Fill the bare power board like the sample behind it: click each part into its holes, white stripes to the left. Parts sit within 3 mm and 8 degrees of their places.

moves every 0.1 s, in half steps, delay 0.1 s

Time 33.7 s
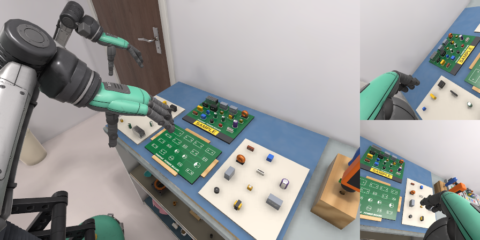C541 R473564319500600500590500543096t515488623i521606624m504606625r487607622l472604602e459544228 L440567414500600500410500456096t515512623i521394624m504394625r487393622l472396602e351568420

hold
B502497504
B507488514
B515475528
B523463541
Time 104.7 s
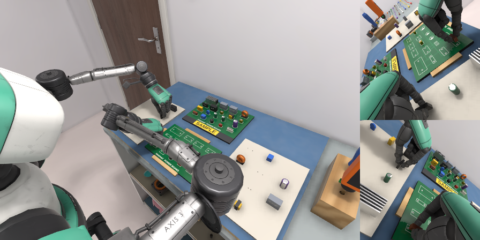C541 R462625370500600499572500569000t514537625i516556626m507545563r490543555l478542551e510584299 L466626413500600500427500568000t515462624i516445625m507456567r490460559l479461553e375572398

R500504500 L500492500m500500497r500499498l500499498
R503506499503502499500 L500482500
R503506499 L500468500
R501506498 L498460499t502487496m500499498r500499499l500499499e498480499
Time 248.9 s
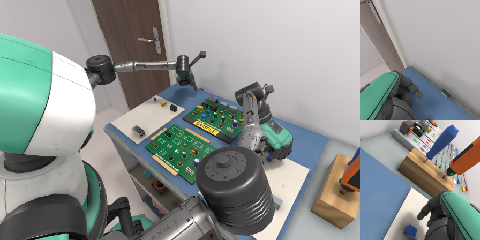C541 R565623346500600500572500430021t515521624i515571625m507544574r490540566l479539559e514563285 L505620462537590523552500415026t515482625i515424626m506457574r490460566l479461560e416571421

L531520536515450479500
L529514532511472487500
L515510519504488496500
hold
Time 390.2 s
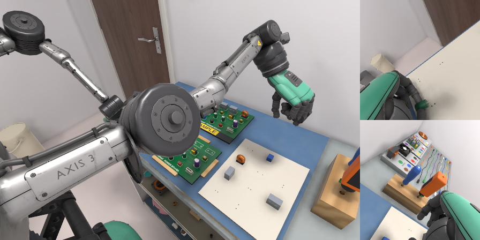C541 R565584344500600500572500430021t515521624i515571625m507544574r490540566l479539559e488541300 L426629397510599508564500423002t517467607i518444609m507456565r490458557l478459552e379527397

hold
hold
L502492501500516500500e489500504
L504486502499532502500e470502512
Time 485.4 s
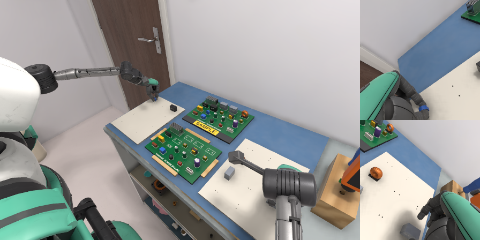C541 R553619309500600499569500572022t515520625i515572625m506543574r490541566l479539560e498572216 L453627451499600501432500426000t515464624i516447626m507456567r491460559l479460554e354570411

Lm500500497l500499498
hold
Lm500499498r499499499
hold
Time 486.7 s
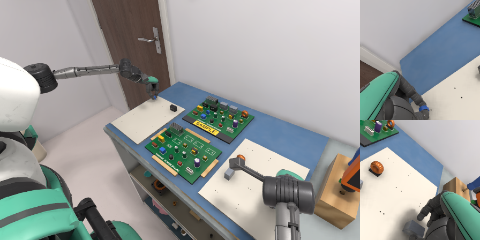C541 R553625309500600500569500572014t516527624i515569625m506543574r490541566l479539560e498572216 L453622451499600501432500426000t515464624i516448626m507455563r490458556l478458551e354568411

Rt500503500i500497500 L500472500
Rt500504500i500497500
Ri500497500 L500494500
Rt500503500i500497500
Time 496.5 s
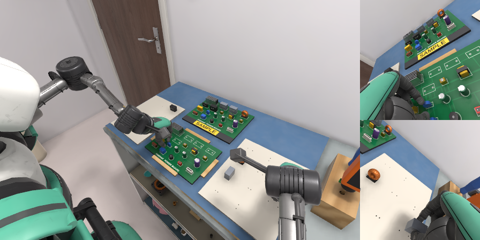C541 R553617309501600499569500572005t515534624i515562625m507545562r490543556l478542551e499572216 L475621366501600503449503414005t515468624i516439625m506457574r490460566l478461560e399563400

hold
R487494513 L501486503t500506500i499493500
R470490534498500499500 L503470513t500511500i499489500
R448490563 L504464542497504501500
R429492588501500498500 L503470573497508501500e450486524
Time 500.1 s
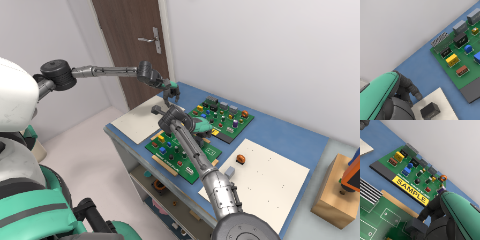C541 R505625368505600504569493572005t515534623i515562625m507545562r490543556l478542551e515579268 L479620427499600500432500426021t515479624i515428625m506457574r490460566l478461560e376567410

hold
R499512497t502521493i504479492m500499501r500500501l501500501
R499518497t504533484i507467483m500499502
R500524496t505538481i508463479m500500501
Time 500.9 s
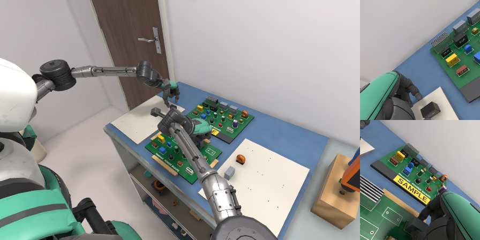C541 R505626367506600505569492572003t515536623i515562625m507545563r490543556l478542551e515580267 L478620427500600500433500426021t515479624i515428625m506457574r490460566l478461560e376567410

R502530496
L504502502
hold
R502526496t504528487i506470487 L504504502t500497500i500502500
R501514498497500501500t501510497i502489497 L502514501t500495500i500504500
R500502500498500499500t500499500i500501500 L502524501t500495500
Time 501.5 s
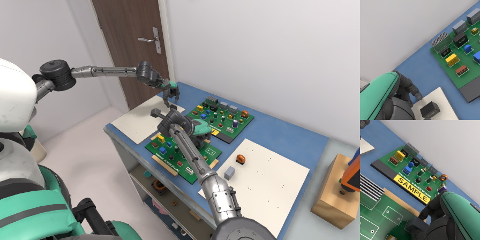C541 R505627367506600506569492572002t515537623i515563625m507545563r490543556l478542551e515580267 L478620427500600500433500426020t515478624i515429625m506457574r490460566l478461560e376568410

R500500500t500499500 L500526500t500495500i500504500
R500500500t500499500i500501500 L500522500t500496500i500504500
R498498499t500499500i500502500 Lt500496500i500504500
R498494499t500493500i500506500m500500502r500499502l500499501 L500504500t500496500i500504500
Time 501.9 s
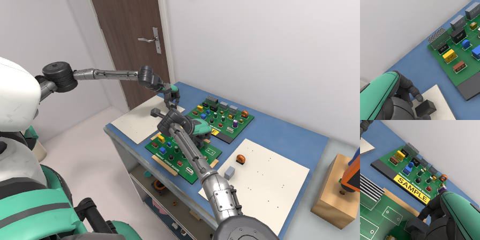C541 R505626367507600505569492572006t515534623i515565625m507545563r490543556l478542551e515580267 L478625427499600500433500426011t515472624i515433625m506457574r490460566l478461560e376570410

R500478500t500486500i500511500m500499505r500497503 Lt500496500i500504500
R501456498500496500500t500488501i500509500m500500506r500498506l501498505e502476496 Lt500496500i500504500
R508420488500484500500t500493501i500503500m499500506r500499504l501499504e503462477 Lt500496500i500505500
R515398474497470501500m499500505r500500503l501498504e502458452 Lt500501500i500505500
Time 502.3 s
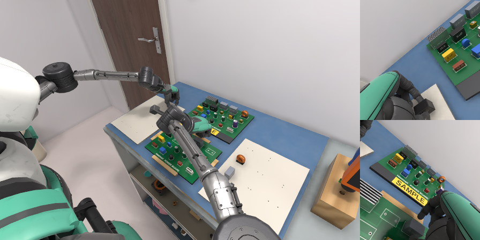C541 R505620367506600505567492574023t515522624i515575625m507545568r490540560l478540554e515575265 L479625427499600500433500426005t515468624i515437625m506457574r490460566l478461560e376570410

R526406457496448503500m500499505r500500502l500499504 Lt500498499i500502499
R535434444496428504500m500500502r500500502l500500504 Lt501492498i501506498m500500499r500500499l501499499
R543462437496418504500m500500502r500500502 Lt502486496i502509496m500500497r500500497l501499497
R546480436496416503500m500499501r500500502 Lt502486496i502511497
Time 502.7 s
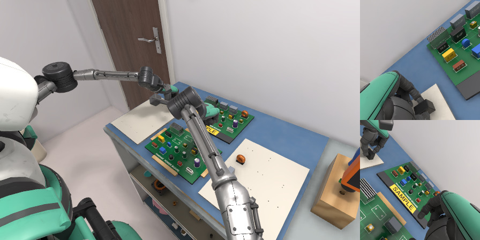C541 R510603358503600504533495594023t515521624i515573625m506544573r490540563l478539559e514571248 L478625427499600500433500426004t515467624i516439625m506457574r490460565l479461559e376569410

R546496436496416503500m500499501r500500502 Lt501487496i502512496m500500497r500500497
R543506437495416502500r500500502 Lm500500497r500500497l500500498
R543518437496416500500 Lm500500497l500500498
R542530438496416500500 Lm500500497r500500497l501499498
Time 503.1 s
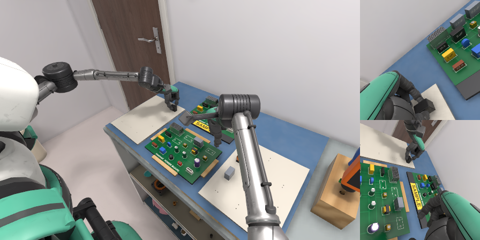C541 R519602345500600502474498597022t515521624i515573625m506543574r490540566l478539560e512573242 L478625427499600500433500426003t515466624i516439625m506457570r490460561l479460556e376569410

R539554444496422500500e505512516 Lm500500497r500500497l501499498
R533572452496432500500 Le500494500
R521574468496458500500 Lm500500497r500499497l500500498
R509556487498482499500
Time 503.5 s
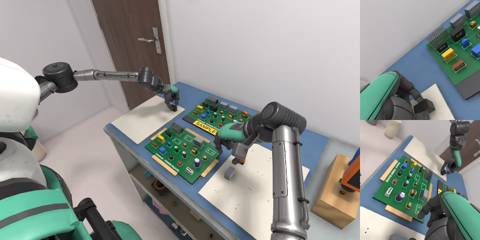C541 R527613334500600500430500572022t515521624i515573625m506543574r490540566l478539560e513576244 L479625427499600500432500426003t515466624i516440625m506456566r491460559l479459554e376568410

R500534496 Lm500500497l500500498
hold
R500502500 Lt502487496m500499498r499499499l500499499
hold
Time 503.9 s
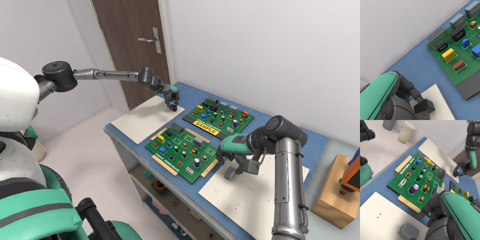C541 R527619333500600500428501569022t515521624i515573625m506543574r490540566l478539560e513577244 L478625427499600500433500426003t515466624i516440625m506456563r490459556l479459551e376568410

R500502500t500502500i500499500
R500514500t500505500i500496500 L501492498m500499500r500498499
R501528498 L501482498
R501532498t500504500 L500468500
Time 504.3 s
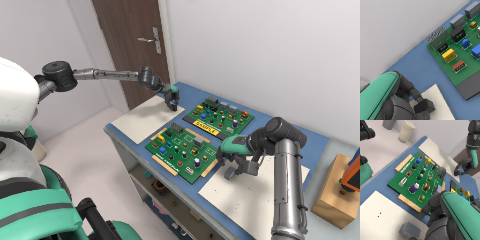C541 R527622333501600500428501569017t515525624i515571625m506543574r490540566l478539560e513578244 L479624427499600500433500426004t515466624i516440625m506455563r490457556l478459551e376568410

R501526498t500504500i500497500 L498460499
R498514499i500497500 L500462500
Rt500504500i500497500 L500472500
Rt500504500i500497500 L500486500499500502500
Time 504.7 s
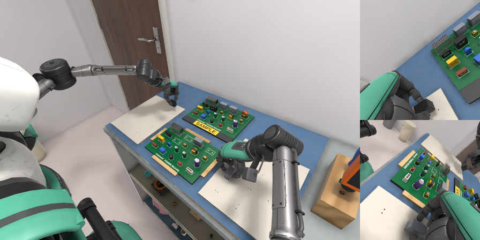C541 R527626332501600500428501569012t515529624i516568625m506543574r490540566l478539560e512579244 L479617427499600500433500426004t515466624i516440625m506455563r490457555l478459551e376566410

Ri500497500 L500494500
Rt500504500i500496500
Rt500504500
Rt500502500i500496500
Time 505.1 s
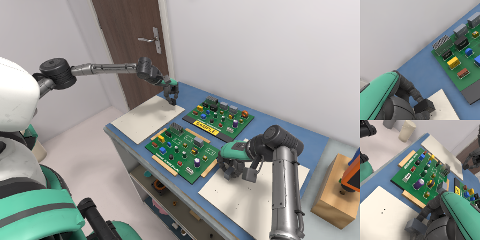C541 R527626332501600500428501569006t515532624i516564625m506543574r490540566l478539560e512579244 L479616427499600500432499426004t515466624i516440625m506455563r490457555l478459551e376565410

Rt500498500i500496500
Rt500501500i499500500 L499498497
R500500500t500507498i500496499r500500499l501500499 L500494482
R500500500498500499500t501513496i501493497m500500497r500500497l501500497 L504488462
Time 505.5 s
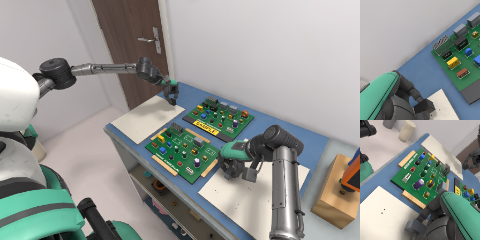C541 R527626332501600500428501569006t515532625i515563625m506543574r490540566l479539559e512579244 L479616425499600500433499426004t515466624i516440625m506455563r490457555l478459551e376565409

R500492500t501515495i502489496 L507482428e513484496
R498484499t501513496m500500497r500500497 L510480400501500498500e519480494
R499470497i502488497m500500497r500500497l500500498 L511484380e530482490
R501462498m500500497l500500498 L511488376503500499500e540488487
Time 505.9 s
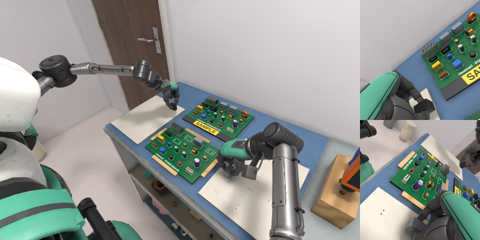C541 R527623332501600499428502569004t515535624i516563625m506544570r490540562l479539556e513579244 L481613407500600500433500426004t515466624i516440625m506455563r490457555l478459551e380562408

R500462500m500500497r500500497l501500498 L512496374503500499500e549486482
R497472501m500500497r500500497l501501498 L513506377503500499500e555490479
L511524389e553500479
R500492500i501488496m500500497r500501497l500500498 L508540408501500498500e551512479
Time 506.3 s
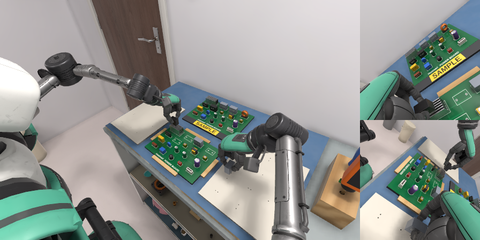C541 R527617332501600499428501569004t515535624i516563625m506544567r490540559l479540554e513577245 L483614382501600502433503426004t515466624i516440625m506455563r490457555l478459551e391560404

Rm500500497l500500498 L504548444e533518488
L501544476
L500526496
Rm500501499r499502499l500501499 L500508500
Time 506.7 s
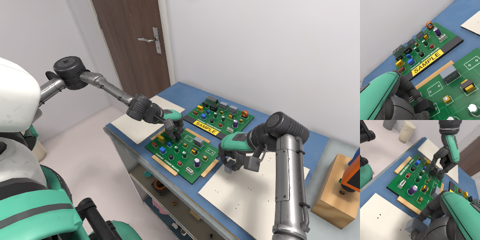C541 R527617332501600499428501569004t515534624i515562625m507544564r490541557l479540552e513577245 L484622374502600503433503426004t515466624i516440625m506455563r490457555l478459551e395564402

hold
hold
L497502501500502500500
L497506501
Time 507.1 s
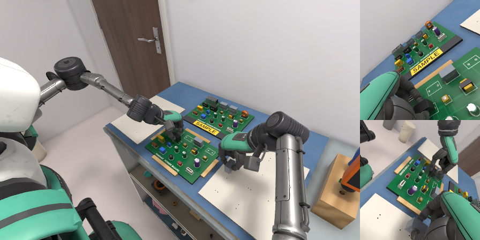C541 R527617332501600499428501569004t515534624i515562625m507545563r490542556l478541551e513577245 L484622374502600503432503426004t515466624i516440625m506455563r490457555l478459551e395564403

L497506501500502500500
L498506499
L500504500
L500506500
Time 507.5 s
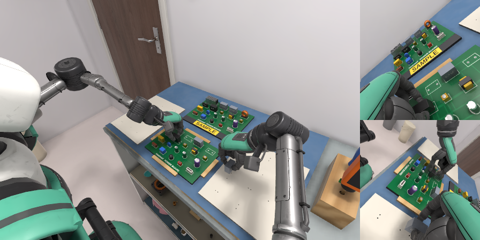C541 R527617332501600499428501569004t515534624i515562625m507545563r490542556l478541551e513577245 L484624374502600503432503427004t515466624i516439625m506455563r490457555l478459551e395565403

R500500500 L498508499
L498510499
L500510500
Lt503488496
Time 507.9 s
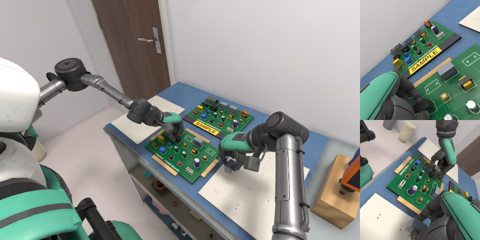C541 R527617332501600499428501569004t515534624i515562625m507545563r490542556l478541551e513577245 L484624374502600503432504427004t515466624i516439625m506455563r490457555l478459551e395565403

hold
hold
L498512499t503478492i503521492m500501501r500501501
L498518499t505465483i506533482l500500501
L496522498t506461479i508537478m500500501
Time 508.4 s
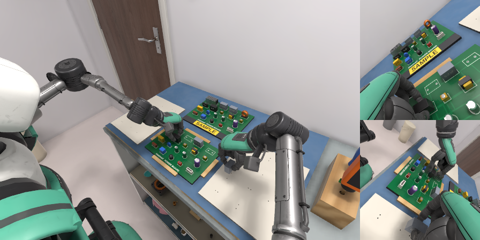C541 R527617332501600499428501569004t515534624i515562625m507545563r490542556l478541551e513577245 L484624374503600503432504427003t515465624i516440625m506455563r490457556l478459551e395565403

L496528498i508538478r499499500l500499500
L496530500m500499500l500500499
L496532500t505462479m500500499
L496528500
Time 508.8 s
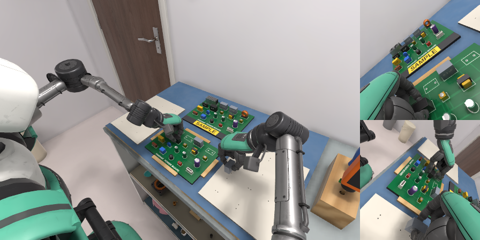C541 R527617332501600499428501569004t515534624i515562625m507545563r490542556l478541551e513577245 L484626374503600503432505427002t516464623i516439625m507455563r490457556l478458551e395566403

hold
L497528501
hold
L497526501t504471486i506531485
R502500501 L497514501499500502500t501490497i502511497
R500498500498500499500 L497502501t500501500i500499500
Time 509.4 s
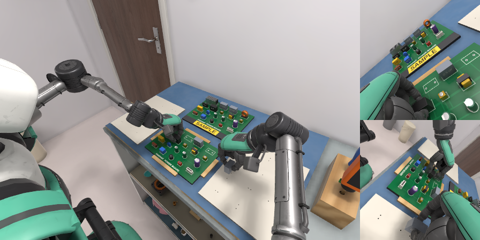C541 R527617332501600499428501569004t515534624i515562625m507545563r490542556l478541551e513577245 L483626374504600503432505427001t515463623i515439625m507455563r489457556l478458551e395566403

R499488502498502499500 L497500501t500501500i500499500e498492499
R495474506500506500500 Lt500502500i500499500
R482466522502522501500 Lt500502500i500499500
R470468538502542501500 L500496500t500507500i500495500m500500502r500501501l500501501
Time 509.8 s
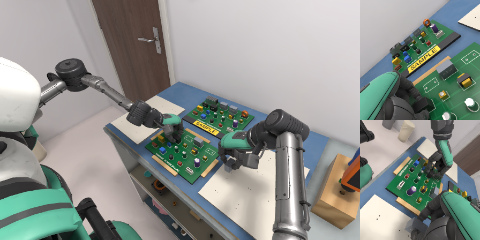C541 R527614333501600498430502571004t515534624i515562625m507545563r490542556l478541551e513576244 L483626374503600503432504427005t515466623i516436625m507455563r489457556l478458551e395565403

R460476554502556501500t501511497i502488496r500501500l500501500 L500478500t500509501i500493500m500501506r500500503
R454486560502564501500 L497454501r500501504l501502505
R453494563502566501500 L489418504i500499500m500500506r501503505l501501504
R453498563504566500500 L479392507m500500506r500502506l501502504e470450505
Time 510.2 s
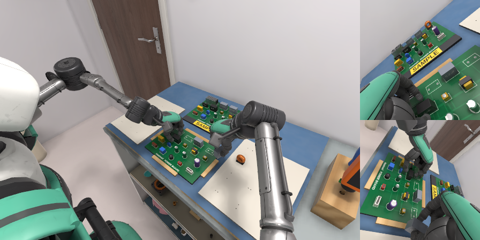C541 R518610344500600499464501593005t515534624i515562625m507545563r490543556l478542551e513575244 L483620374503600503432504427016t515474624i516429625m507456568r490458560l478460554e393562403

R453502563504566500500e506490523 L458382512t500501500l501500504e453446510
R450506564504568500500 L435388519497500501500l501500504e436454512
R452510565505568498500 L411406525496498503500m500500502r500500502e411468520
R451512567505568498500 L397426531497500505500i499500500e401478520
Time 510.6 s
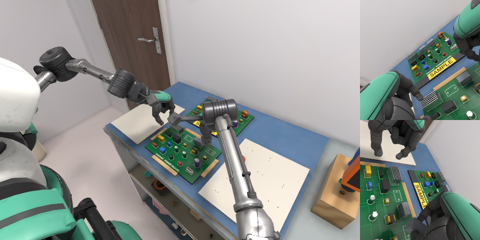C541 R509610358500600501511499599005t515534624i515562625m507545563r490543556l478542551e514573251 L473596377503600502432504427017t515475624i516430625m507456573r490459565l479461559e380552406

R452520565503568499500 L387466533497500505500
R454524564504566497500 L392502533496500504500
R460538558504560497500 L416554525
R465552547503550499500 L448590514498500504500
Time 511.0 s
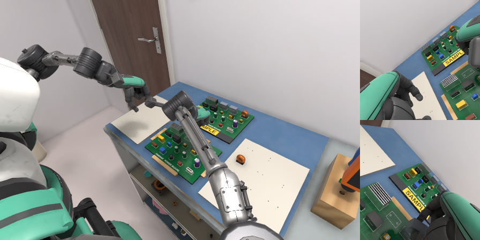C541 R499614371502600504554496584005t515534624i515562625m507545563r490543556l478542551e515574271 L451591384501600501432501427017t515475624i515430625m507457574r490460566l479461560e358556409

R481550529501530498500 L477590506e473532504
R495540511501512498500 L493564501e492522503
R500518500 L498530499e497508501
L499512497e499506502
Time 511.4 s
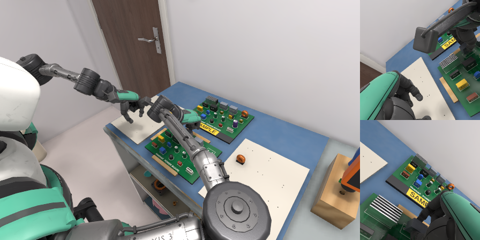C541 R496624376504600504569495573005t515534624i515562625m507545563r490543556l478542551e513577279 L446607385500600500432500427017t515475624i515430625m507457574r490460566l479461560e355561410

R498498499500500500500
hold
hold
hold
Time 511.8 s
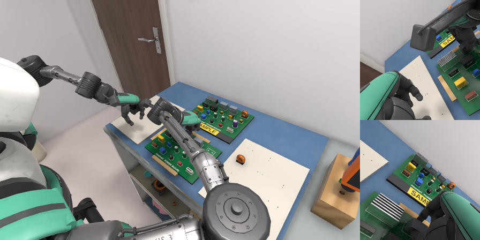C541 R496624376504600504569495573005t515534624i515562625m507545563r490543556l478542551e513578279 L446608386500600500432500427017t515475624i515430625m507457574r490460566l479461560e355561410

R500500500498502504500
R502502501497502505500
hold
R502504501
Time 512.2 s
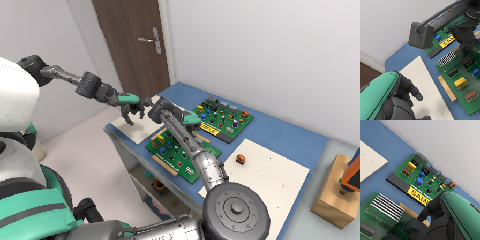C541 R496624376501600503569497572005t515534624i515562625m507545563r490543556l478542551e513578279 L446608385500600500432500427017t515475624i515430625m507457574r490460566l479461560e355561410

R500504500
R501506498
R501510498
R500512500 L500500500
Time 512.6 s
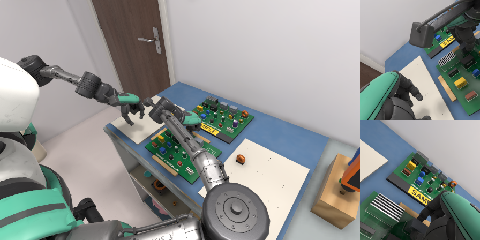C541 R496625376501600503569497572004t515534624i515562625m507545563r490543556l478542551e513578279 L446607385500600500432500427017t515475624i515430625m507457574r490460566l479461560e355561410

hold
hold
hold
R501514498t502523492i504480492m500500501r500500501l501499501
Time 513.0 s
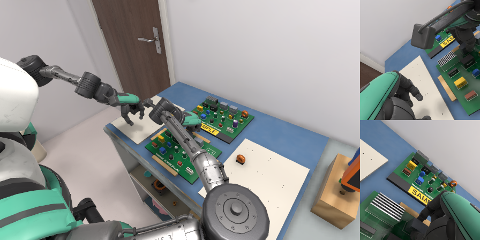C541 R496625376502600503569497572004t515534624i515561625m507545563r490543556l478542551e513578279 L446607385500600501432500427017t515475624i515430625m507457574r490460566l479461560e355561410

R501520498t504535483i506468483
R501526498t505540479i507463479
R501532498m500500499r500500499l500500499
R502536496t505539479
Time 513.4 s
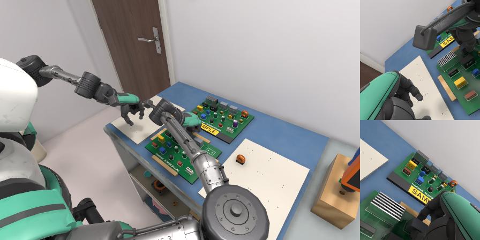C541 R496626376502600504569496572003t515535624i516561625m507545564r490543557l479541552e513579279 L446607385500600501432500427017t515475624i515430625m507457574r490460566l479461560e355561410

R502538496t506539478
hold
hold
R504532497495502502500
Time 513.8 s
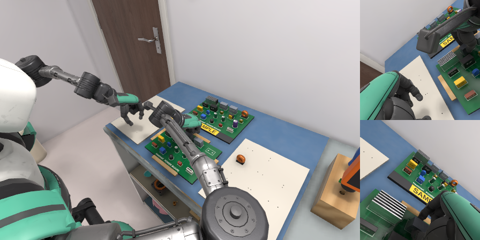C541 R496627376502600505569495572002t515536623i516562625m507545563r490543556l478541551e513580278 L446607385500600501432500427017t515475624i515430625m507457574r490460566l479461560e355561410

hold
hold
R501516498497500501500t504530486i505470486
R498504499498500499500t501511497i501489497e501492503
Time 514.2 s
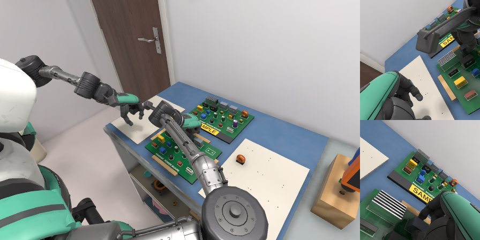C541 R496627376502600504570495572002t515536623i516562625m507545563r490543556l478541551e513580279 L446607385500600501432500427017t515475624i515430625m507457574r490460566l479461560e355561410

R498502499t500499500i500501500
R498502499t500499500
Rt500499500i500502500
R501498498t500498500i500501500
